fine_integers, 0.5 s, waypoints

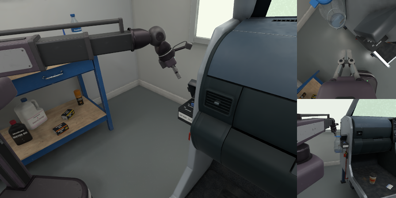R 804 331 953, 47 7 -88, 12 -99 -1, 0. Camera 759 -345 1270, -12 83 -54, 99 10 -5
80417,33135,95338,-29998,-1755,-7582,0

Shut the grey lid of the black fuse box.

80454,33118,90765,-29931,-1749,-7795,0
